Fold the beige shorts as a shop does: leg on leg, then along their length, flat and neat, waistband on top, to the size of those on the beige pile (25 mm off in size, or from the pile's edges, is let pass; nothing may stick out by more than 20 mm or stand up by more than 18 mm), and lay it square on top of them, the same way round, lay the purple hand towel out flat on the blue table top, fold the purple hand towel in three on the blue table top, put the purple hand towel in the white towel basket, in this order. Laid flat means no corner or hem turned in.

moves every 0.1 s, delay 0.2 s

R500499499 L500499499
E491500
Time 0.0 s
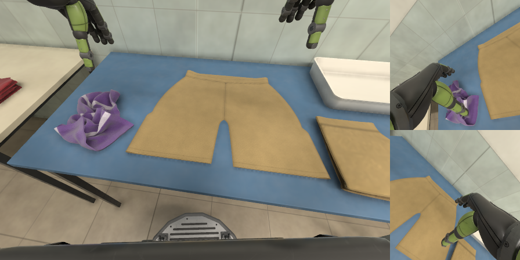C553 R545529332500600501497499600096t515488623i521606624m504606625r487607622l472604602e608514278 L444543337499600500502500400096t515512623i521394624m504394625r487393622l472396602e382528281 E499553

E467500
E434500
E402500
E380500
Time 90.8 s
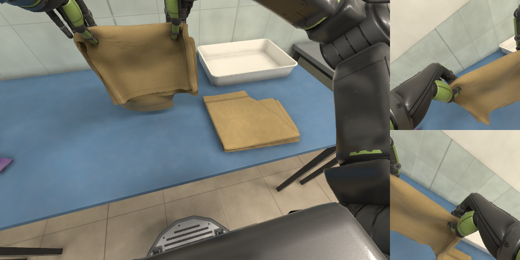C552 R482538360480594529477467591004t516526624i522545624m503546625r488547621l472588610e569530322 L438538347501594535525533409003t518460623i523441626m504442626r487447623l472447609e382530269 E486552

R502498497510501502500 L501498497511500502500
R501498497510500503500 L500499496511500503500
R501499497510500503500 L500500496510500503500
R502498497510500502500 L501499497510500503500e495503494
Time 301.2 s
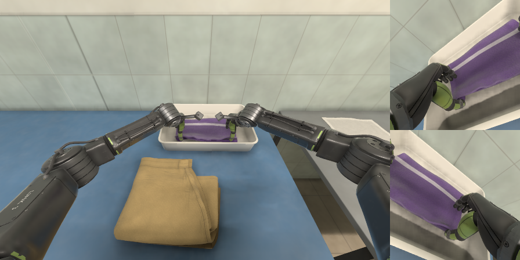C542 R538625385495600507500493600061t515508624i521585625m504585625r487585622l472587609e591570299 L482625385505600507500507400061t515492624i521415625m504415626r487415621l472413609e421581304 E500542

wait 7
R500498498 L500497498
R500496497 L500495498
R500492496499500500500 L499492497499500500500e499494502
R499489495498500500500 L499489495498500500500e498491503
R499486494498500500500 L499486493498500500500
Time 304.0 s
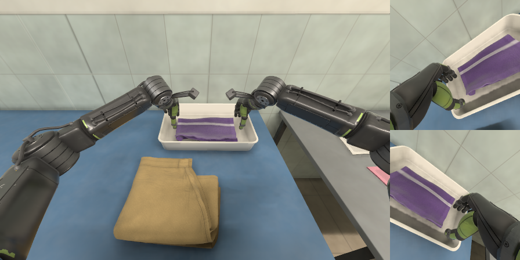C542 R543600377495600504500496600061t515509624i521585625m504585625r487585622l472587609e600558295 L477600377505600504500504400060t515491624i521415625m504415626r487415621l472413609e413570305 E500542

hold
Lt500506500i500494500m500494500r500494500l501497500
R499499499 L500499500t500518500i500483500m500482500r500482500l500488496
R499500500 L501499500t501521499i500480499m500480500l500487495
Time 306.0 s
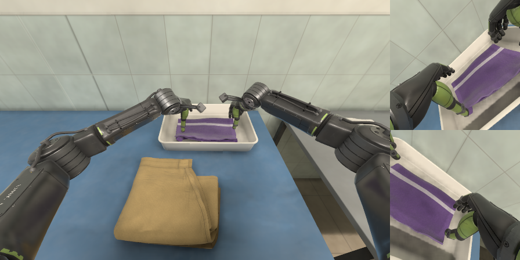C542 R540613391494600502500498600061t515509624i521585625m504585625r487585622l472587609e587564303 L490606385505598521475522406096t516512623i521394624m504394626r487393622l472399604e418575305 E500542

R497510506 L506514500504505499500
R497511504 L505514500504505499500
R498511503 L502515500503503499500
R498511503 L501516500502502499500e500506498
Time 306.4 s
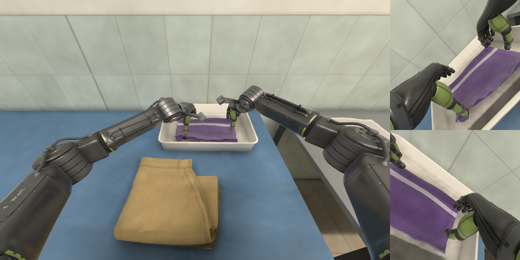C542 R539618395494600502500498600061t515509624i521585625m504585625r487585622l472587609e583566304 L493612386509596526468528409096t516512623i521394624m504394626r487393622l472399604e418580304 E500542

R499511502 L500517500
R499510500 L499515500
R500508499 L499513500
R500506499 L500510501
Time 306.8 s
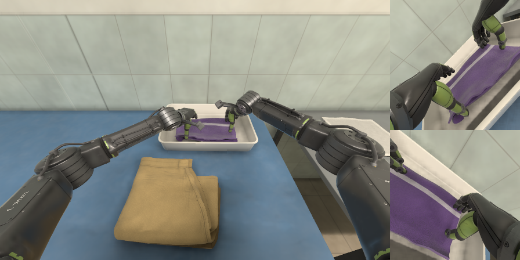C542 R538623396494600502500498600061t515509624i521585625m504585625r487585622l472587609e581569305 L493620386510596528467529410096t516512623i521394624m504394626r487393622l472399604e418583303 E500542

R500506499 L499508503
R499505499 L498504505
R499504499 L498503505
R499502499 L498502504
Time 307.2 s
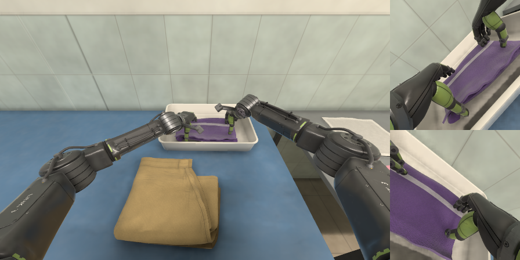C542 R538627396494600502500498600061t515509624i521585625m504585625r487585622l472587609e580571304 L493624388510596528467529410096t516512623i521394624m504394626r487393622l472399604e420584303 E500542

R500501498 L499501503
R500500498 L499500502
hold
hold
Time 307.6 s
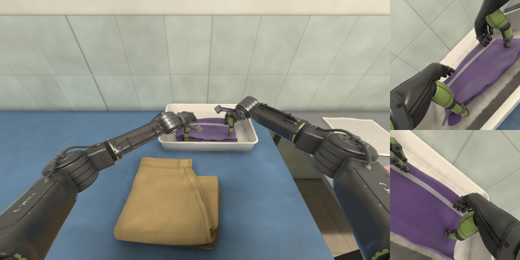C542 R538628396494600502500498600061t515509624i521585625m504585625r487585622l472587609e580571304 L493625390510596528467529410096t516513623i521394624m504394626r487393622l472399604e421584303 E500542

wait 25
L499499500
L498499500
L496499500
R500499499 L493500501
L491500500
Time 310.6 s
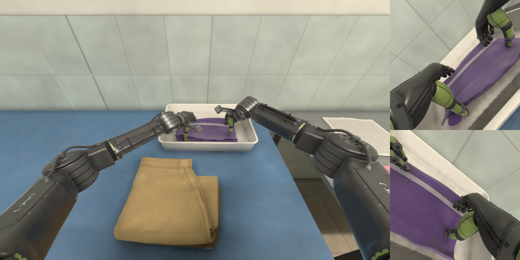C542 R538628396494600502500498600061t515509624i521585625m504585625r487585622l472587609e580571304 L492625390510596528467529410096t516513623i521394624m504394626r487393622l472399604e420584303 E500542

R499500499 L490500500
L489499499
L489499499
L489499499
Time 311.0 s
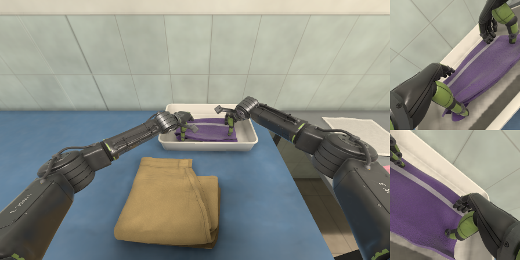C542 R538628396494600502500498600061t515509624i521585625m504585625r487585622l472587609e580571304 L488626391510596528467529410096t516513623i521394624m504394626r487393622l472399604e418584302 E500542

L489499499
L489498498
L489498498
L489499498
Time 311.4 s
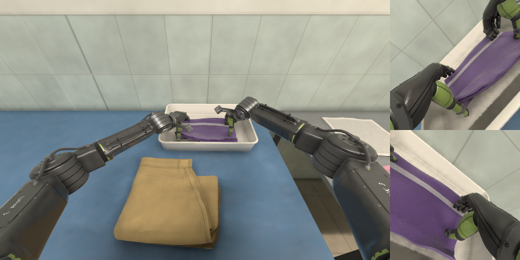C542 R538628396494600502500498600061t515509624i521585625m504585625r487585622l472587609e580571304 L483625391510596528467529410096t516513623i521394624m504394626r487393622l472399604e414584301 E500542

L489499498
L489499498
L491498498
L492499498
